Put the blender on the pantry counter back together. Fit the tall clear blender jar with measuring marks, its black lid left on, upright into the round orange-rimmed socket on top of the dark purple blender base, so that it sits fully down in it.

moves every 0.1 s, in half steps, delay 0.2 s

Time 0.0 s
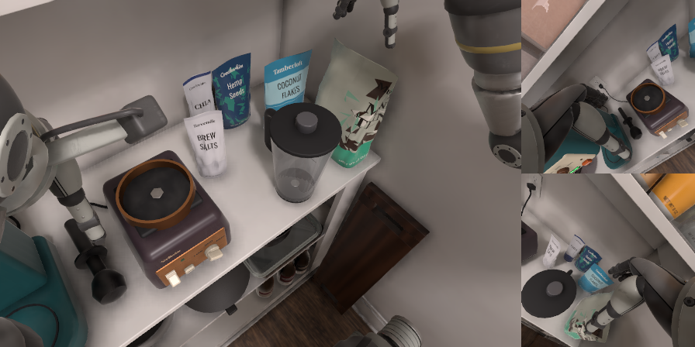C555 R538564363500600500438500579081t513490603i518589604m503590605r489590602l476588586e595583326 L457563287500600500562500421081t513510603i518411604m503411605r489410602l476412586e465557200

hold
R475506491500502508500t500503501i500497501m500496500r500496500l500497501
R434516477502506523500t500507501i500493501m500493500r500493500l500495503e495512489
R414530474498504527500t500510501i500490501m500490500r500490500l500493504e504512493
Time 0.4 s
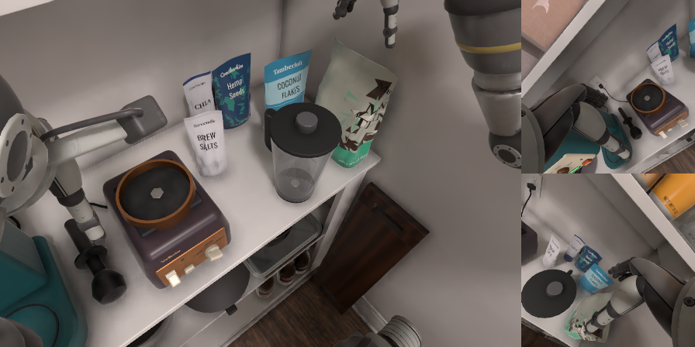C555 R536564362498600500439499579081t513490603i518589604m503589605r489589602l476587586e594583325 L457563288500600500562500421081t513510603i518411604m503411605r489410602l476412586e465557200

R421546481488494520500t500511500i500489500m500489500r500490500l500494503e502512490
R445554495480484511500t500510500i500490500m500489500r500490500l501494503e507504499
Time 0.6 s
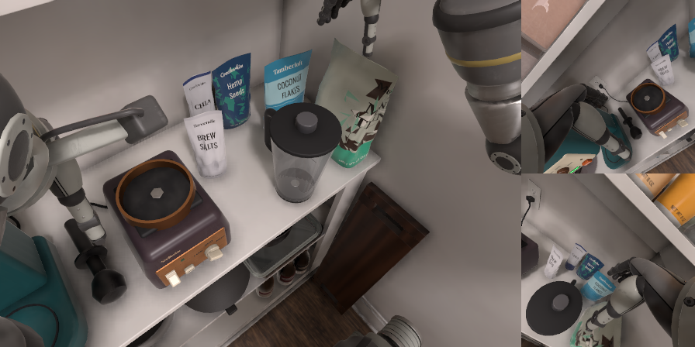C555 R526567359488599500441493580073t513496605i518582606m503583605r490583602l476583588e595585324 L457563287500600500562500421081t513510603i518411604m503411605r489410602l476412586e465557200

R470554506474478502500t500512501i500494501m500497500r500494500l501495502e511498506
R490552513473474495500t500501500i500500499m500499500r500499500l500501500e505494509
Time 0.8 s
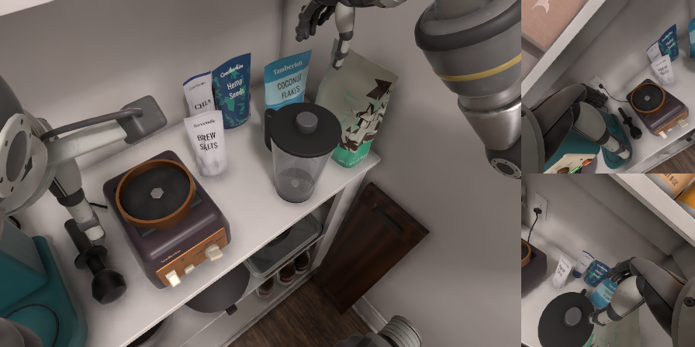C555 R519573358484598492437496577060t513503604i518575605m503576605r490577602l476579590e595585323 L457563288500600500562500421081t513510603i518411604m503411605r489410602l476412586e465557200

R497550514473474492500t500501500i500499500m500498500r500498500l500499500
R498550516476472492500t501513499i500494500m500495500l500497501
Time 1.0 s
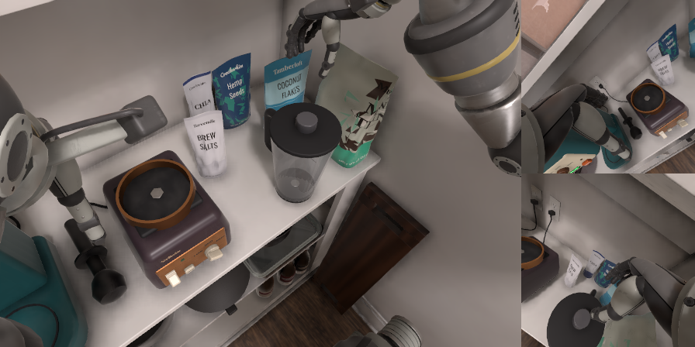C555 R518579359487597481430505571054t513508605i518573606m503575605r490574602l477577591e596584324 L457563288500600500562500421081t513510603i518411604m503411605r489410602l476412586e465557200

R497550514476472492500t502530494i500485499m500491499
R496548513479470493500t500501500i500499500m500499500
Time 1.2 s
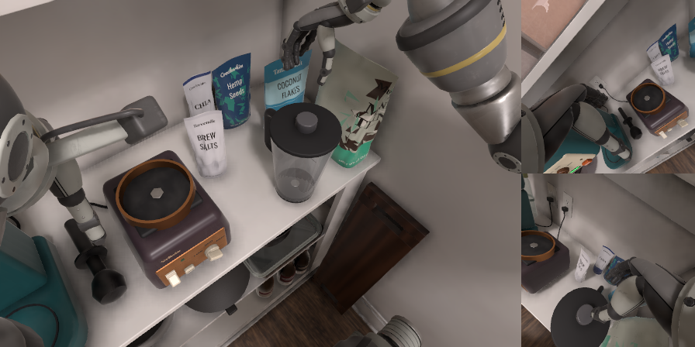C555 R518584360492595471423513562051t513509605i518572606m503573605r490573602l477575592e595583325 L457563287500600500562500421081t513510603i518411604m503411605r489410602l476412586e465557200

R494544514485466493500t499488500i500505499m500502500
R493542513492464494500i500509500
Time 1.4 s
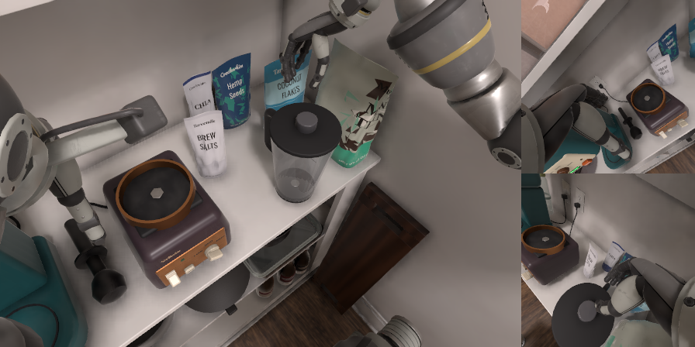C555 R518589361499592462417520552028t514526603i518563605m503568605r490573602l477573592e594581326 L457563288500600500562500421081t513510603i518411604m503411605r489410602l476412586e465557200

R491536511497464497500i500504500
R489528508501462501500e488466514
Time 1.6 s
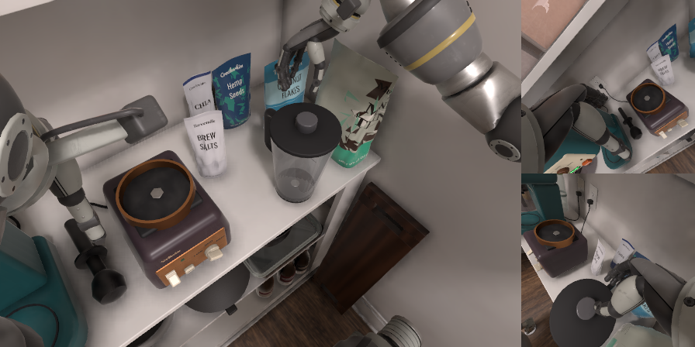C555 R517594363507591459411524539048t513510604i518571605m503571605r490572602l477573592e591578327 L457563288500600500562500421081t513510603i518411604m503411605r489410602l476412586e465557200

R490522507506462503500
R491520508510464504500
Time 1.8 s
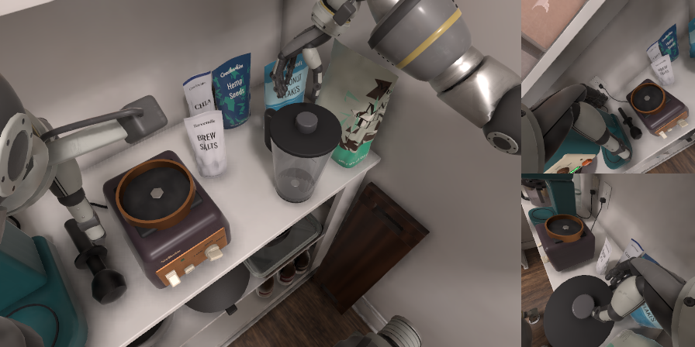C555 R516597363512591460406524526052t512507604i518572605m503572605r490572602l477573592e590574328 L457563288500600500562500421081t513510603i518411604m503411605r489410602l476412586e465557200

R489516503511466506500
R489510503515466507500
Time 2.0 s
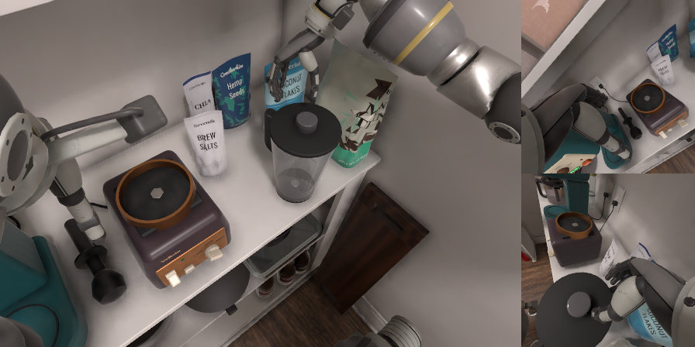C555 R515600365516592465403522513052t512507604i518572605m503572605r490572602l477573592e588572329 L457563288500600500562500421081t513510603i518411604m503411605r489410602l476412586e465557200

R490508504517466509500
R490506504518468510500
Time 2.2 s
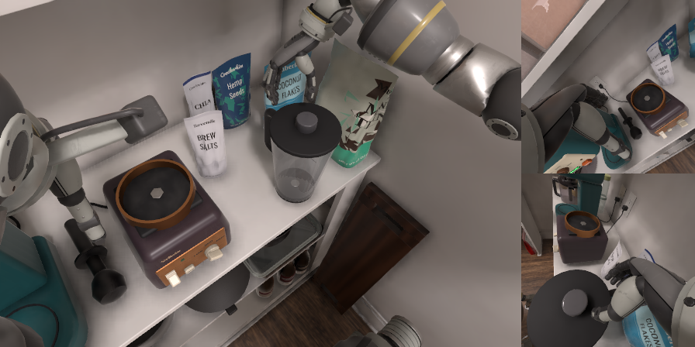C555 R514601365518594472402519502052t512507604i518572605m503572605r490572602l477573592e586570329 L457563288500600500562500421081t513510603i518411604m503411605r489410602l476412586e465557200

R490504501518470510500
R489502500520470509500
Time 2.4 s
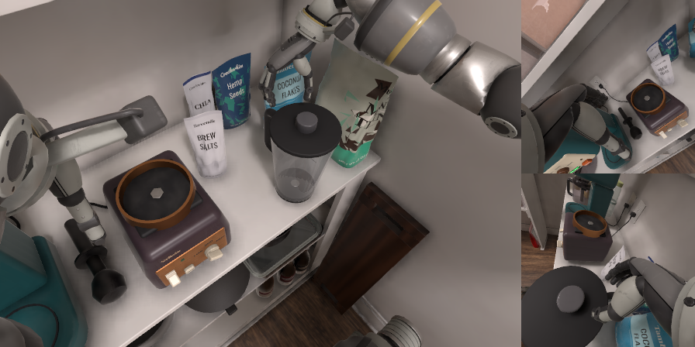C555 R513602366517597481402516491052t512507604i518572605m503572605r490572602l477573592e586570329 L457563288500600500562500421081t513510603i518411604m503411605r489410602l476412586e465557200

R490502501521468510500
R490502501520468512500
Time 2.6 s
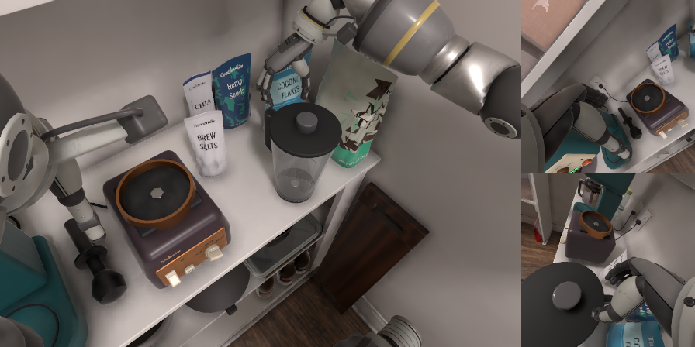C555 R512602366516598490403513480052t512507604i518572605m503572605r490572602l477573592e585570329 L457563288500600500562500421081t513510603i518411604m503411605r489410602l476412586e465557200

R493502501520470512500
R491502503520470512500
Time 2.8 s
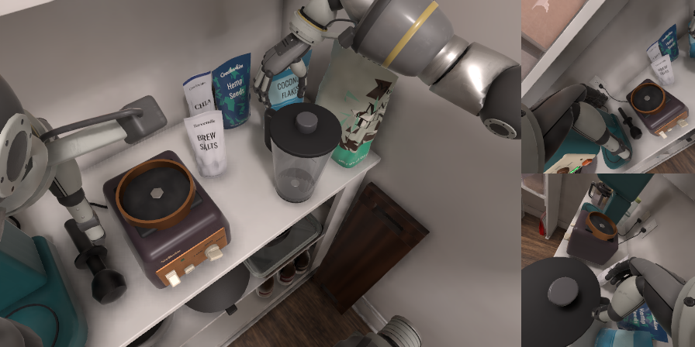C555 R511602367512599499405511469052t512507604i518572605m503572605r490572602l477573592e585570329 L457563287500600500562500421081t513510603i518411604m503411605r489410602l476412586e465557200

R493502501520470512500
R492502500520470512500
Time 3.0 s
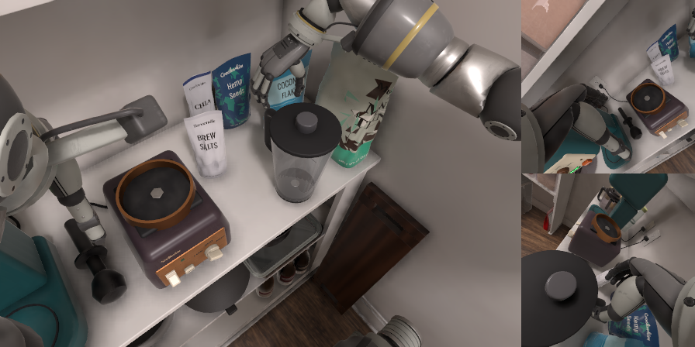C555 R510603367507599508409510460052t512507604i518572605m503572605r490572602l477573592e586571328 L457563288500600500562500421081t513510603i518411604m503411605r489410602l476412586e465557200

R491502503518470510500
R494502503514476509500
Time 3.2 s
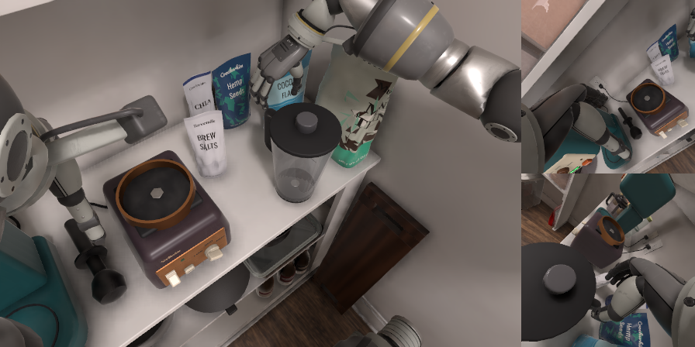C555 R508603367501599516414509450052t512507604i518572605m503572605r490572602l477573592e587572328 L457563288500600500562500421081t513510603i518411604m503411605r489410602l476412586e465557200

R496502501511482506500
R497502500507488504500
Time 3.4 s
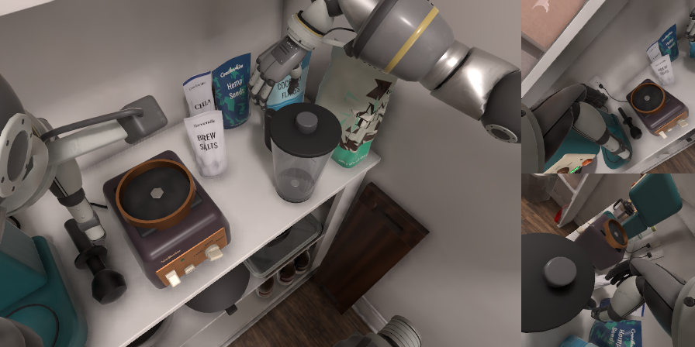C555 R507603368496598521419510442052t512507604i518572605m503572605r490572602l477573592e587572328 L457563288500600500562500421081t513510603i518411604m503411605r489410602l476412586e465557200

R497500500504494504500
hold
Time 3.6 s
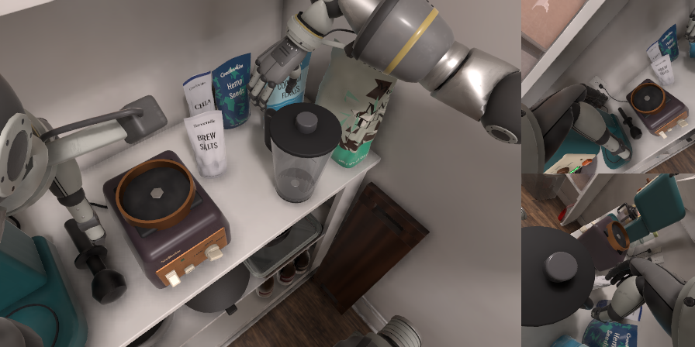C555 R507603368494597524422510439052t512507604i518572605m503572605r490572602l477573592e587572328 L457563288500600500562500421081t513510603i518411604m503411605r489410602l476412586e465557200

hold
R501502501501500499500t500502500l500502499
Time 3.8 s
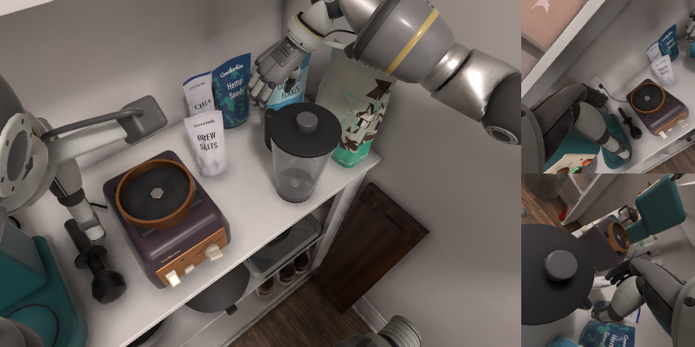C555 R507603368492597525422510438052t512507604i518572605m503572605r490572602l477573592e587572328 L457563288500600500562500421081t513510603i518411604m503411605r489410602l476412586e465557200

R499514504503500497500t500505500i500496500m500496500r500496500l500499499
R497528508504502493500t500506500i500495500m500495500r500495500l500498499
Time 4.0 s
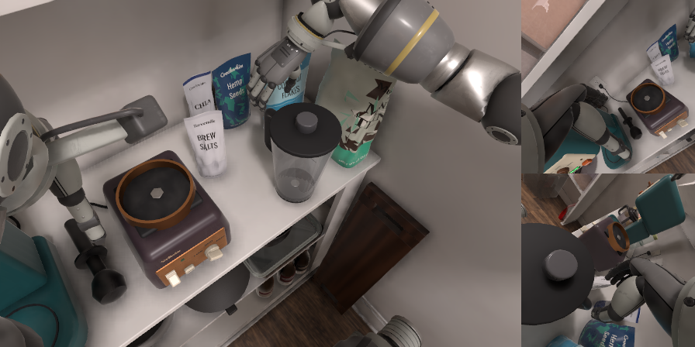C555 R507603368493596525422510438052t512507604i518572605m503572605r490572602l477573592e587572328 L457563288500600500562500421081t513510603i518411604m503411605r489410602l476412586e465557200

R496536510506502492500t500505500i500495500m500495500r500495500l499499499
R494540511507502493500t500505500i500495500m500495500r500495500l499501499
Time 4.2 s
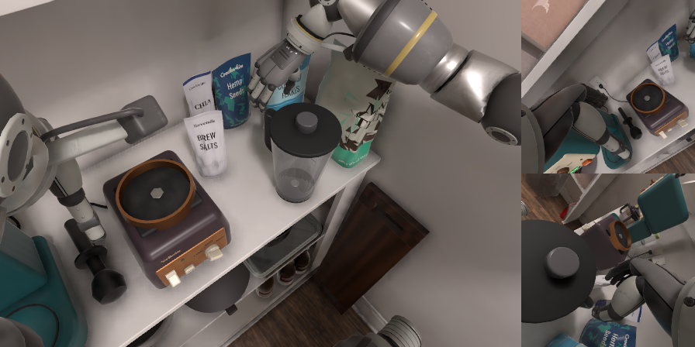C555 R507606369495596527422513439046t512511604i518569605m503569605r490569602l478570593e586572328 L457563288500600500562500421081t513510603i518411604m503411605r489410602l476412586e465557200

R496540510507502493500i500495500m500495500r500495500l499502498
R496538510507502493500t500504500i500495500m500495500r500495500
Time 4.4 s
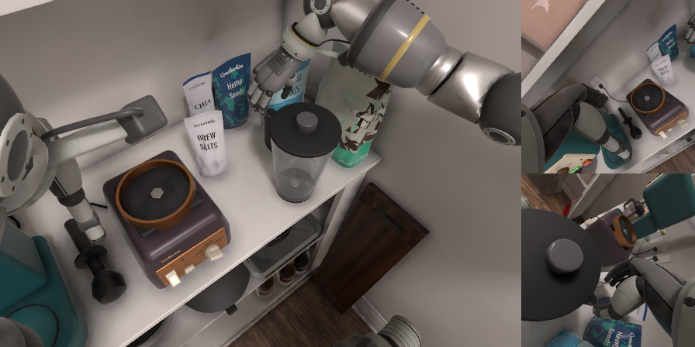C555 R506610370498596529422517440040t513513604i518567605m503566605r490567602l478568593e584572327 L457563288500600500562500421081t513510603i518411604m503411605r489410602l476412586e465557200

R496534510506502494500t500503500i500495500m500495500r500495500l499506498
R496530507504502496500t500503500i500495500m500495500r500495500
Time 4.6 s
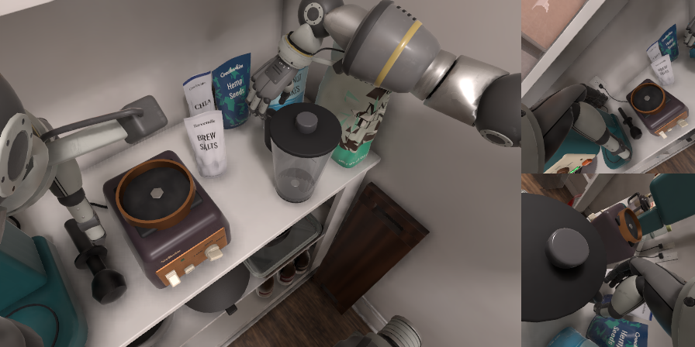C555 R506615372501595532422520441035t513516604i518563605m503563605r490564602l477569592e583571326 L457563288500600500562500421081t513510603i518411604m503411605r489410602l476412586e465557200

R499516504503502497500t500503500i500495500m500495500r500495500
Rt500503500i500495500m500495500r500495500
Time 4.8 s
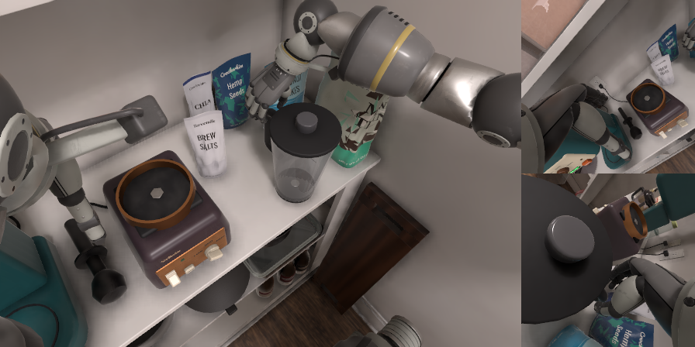C555 R506618373503594533422523442030t513517604i518560605m503560605r490561602l477574591e581571326 L457563288500600500562500421081t513510603i518411604m503411605r489410602l476412586e465557200

Rt500503500i500495500m500495500r500495500
Rt500503500i500495500m500495500r500495500
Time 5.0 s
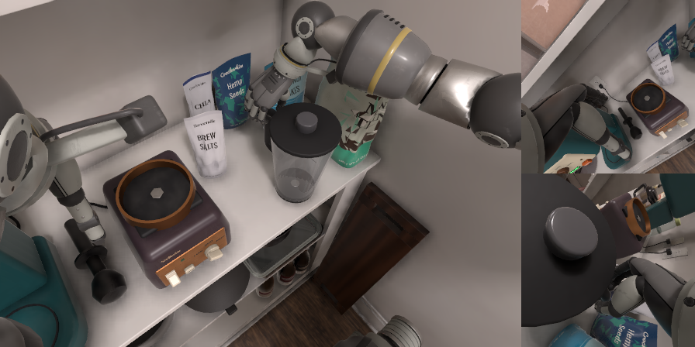C555 R506618373503594534422523442025t513519604i518557605m503557605r490557602l476575591e581571325 L457563288500600500562500421081t513510603i518411604m503411605r489410602l476412586e465557200

Rt500503500i500495500m500495500r500495500
Rt500503500i500494500m500495500r500495500
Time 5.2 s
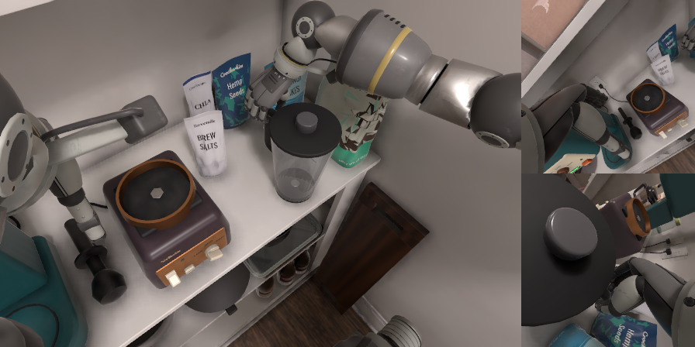C555 R506618373503594534422523442021t513521604i518554605m503554605r490554602l476575591e581571325 L457563288500600500562500421081t513510603i518411604m503411605r489410602l476412586e465557200

Rt500503500i500494500m500495500r500495500
Rt500504500i500494500m500500499r500495500
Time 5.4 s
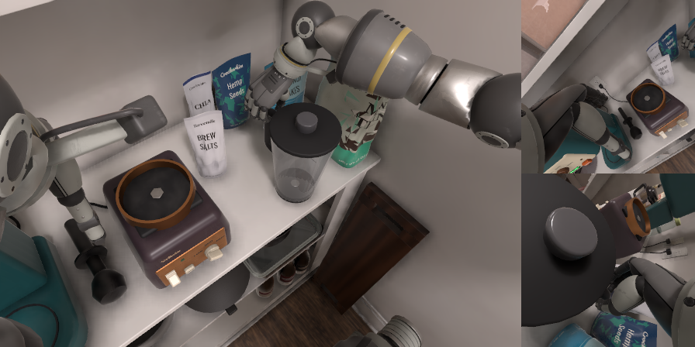C555 R506618373503594534422523442017t513522604i518551606m503552606r490551602l476575591e581571326 L457563288500600500562500421081t513510603i518411604m503411605r489410602l476412586e465557200

R501502501t500501500i500498499m500499499r500494500l500498500
R503502503500504500500t501517495i499491496m500495498
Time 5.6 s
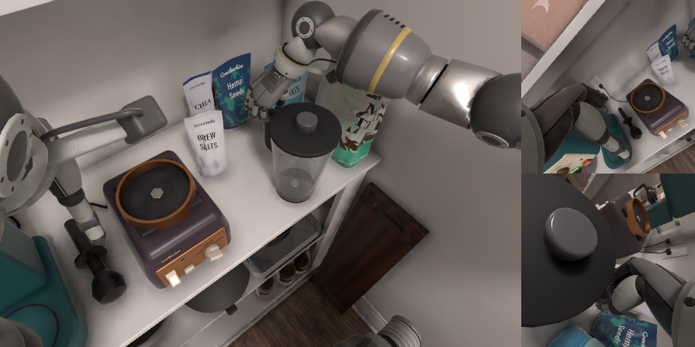C555 R506618373503594534422523442015t513522605i518549606m503551606r490548602l476575591e581571326 L457563287500600500562500421081t513510603i518411604m503411605r489410602l476412586e465557200

R503504503500510500500t504532486i499483492m500490496l500497501
R506504506500518500500t504533484i499482491m501489495l500497501
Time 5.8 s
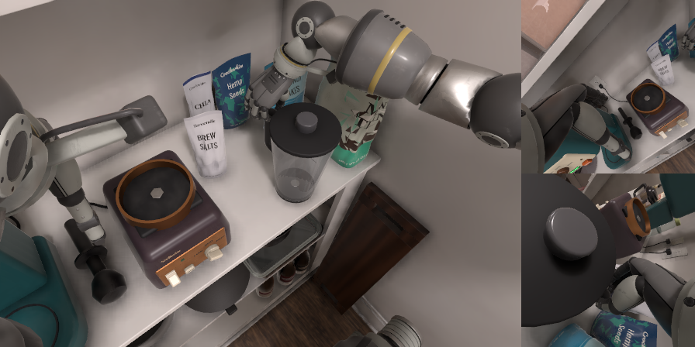C555 R506619373504594534421523443014t513523604i518549606m503551605r490545602l477573591e581571326 L457563287500600500562500421081t513510603i518411604m503411605r489410602l476412586e465557200

R507504507500524500500t504529487i498483493
R511504509499530499500t505532484i496482491m501487495r500499500
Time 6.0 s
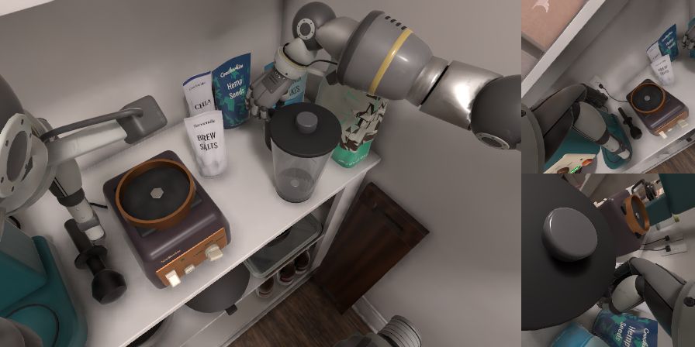C555 R506619373505594533418523448012t512525604i520547605m503551605r490544602l476572592e582572326 L457563287500600500562500421081t513510603i518411604m503411605r489410602l476412586e465557200

R513502507499534499500t505536481i498479490m500486494
R513502507500538500500t506539477i498477488m500485493
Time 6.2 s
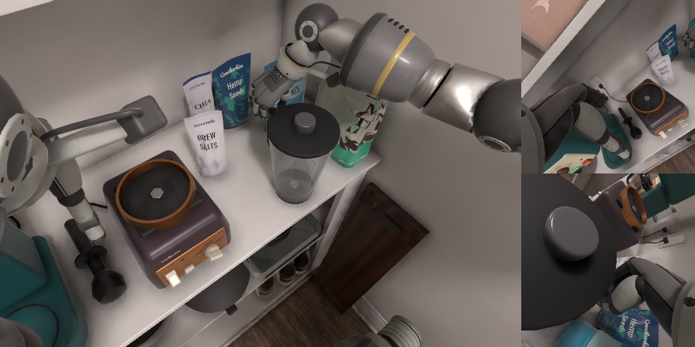C555 R508619374509594532413523457012t512525604i518548605m504551605r490544602l476571592e584574326 L457563287500600500562500421081t513510603i518411604m503411605r489410602l476412586e465557200

R513502507500538500500
R514502506500536500500
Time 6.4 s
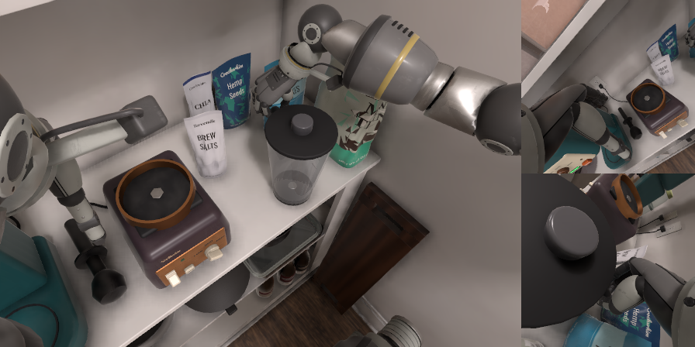C555 R509619375513594531408523470011t512526604i519547605m502551605r490543602l476570592e586576326 L457563287500600500562500421081t513510603i518411604m503411605r489410602l476412586e465557200

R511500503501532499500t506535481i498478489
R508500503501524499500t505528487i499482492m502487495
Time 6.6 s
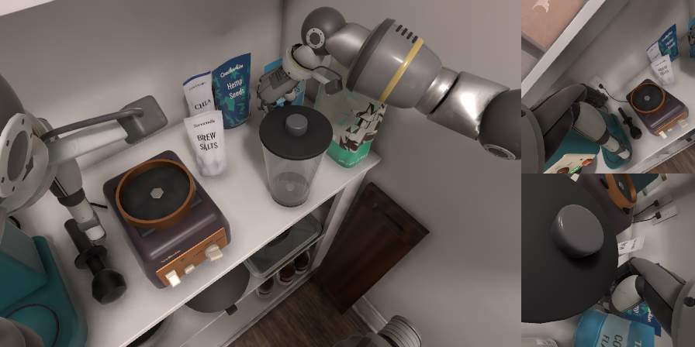C555 R511619376517594528404523483011t512526604i518548605m502551605r490543602l476570592e588578325 L457563288500600500562500421081t513510603i518411604m503411605r489410602l476412586e465557200

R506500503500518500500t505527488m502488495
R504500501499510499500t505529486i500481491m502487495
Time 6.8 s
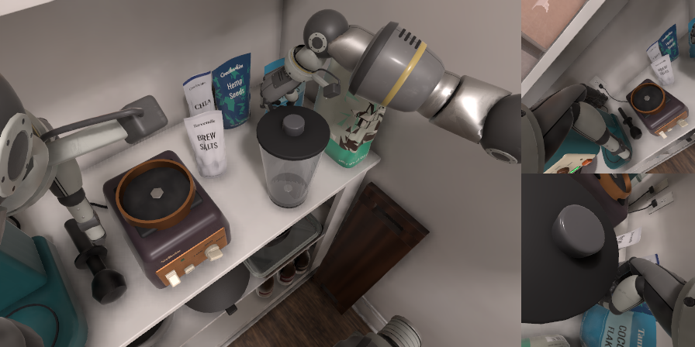C555 R512619376520594527403523492011t512526604i517548606m502551605r490543602l476570592e589579325 L457563287500600500562500421081t513510603i518411604m503411605r489410602l476412586e465557200

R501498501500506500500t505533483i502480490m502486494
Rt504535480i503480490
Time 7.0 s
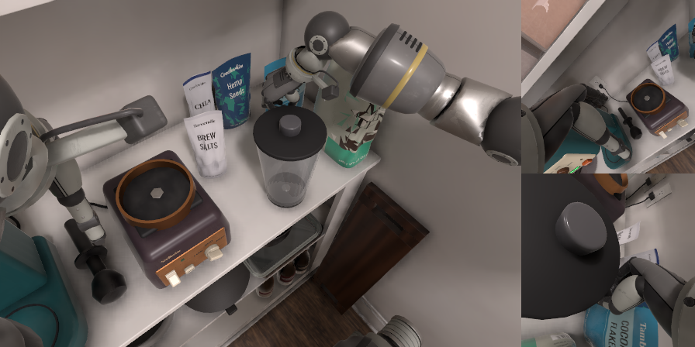C555 R513620376522594526403524496009t514527604i514546605m503550605r490543602l476570592e590579325 L457563288500600500562500421081t513510603i518411604m503411605r489410602l476412586e465557200

Rt502535479i501480489m501486493
Rt501533480i499481489m500483492r500498500
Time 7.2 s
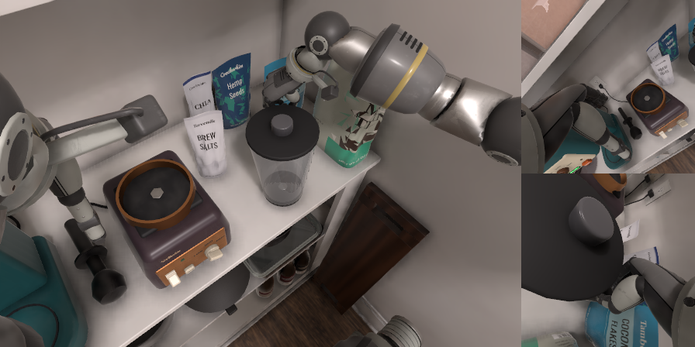C555 R513620376522594525403523498003t517531602i517543604m505550605r490543602l476570592e590580325 L457563288500600500562500421081t513510603i518411604m503411605r489410602l476412586e465557200

Rt498525487i500486493m499485493r500496499
Rt497520491i499490496m499487495
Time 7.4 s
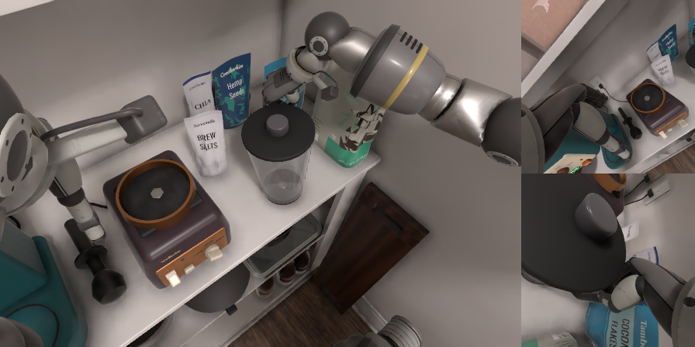C555 R512620376522594525403523498000t517532602i517541603m505549605r489543603l476570592e590580325 L457563288500600500562500421081t513510603i518411604m503411605r489410602l476412586e465557200

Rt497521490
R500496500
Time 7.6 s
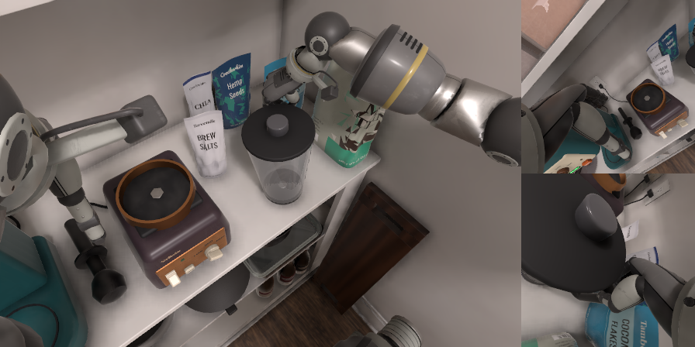C555 R512620376521594525403523497001t516532602i516542603m504549605r489542603l476570592e590580325 L457563288500600500562500421081t513510603i518411604m503411605r489410602l476412586e465557200

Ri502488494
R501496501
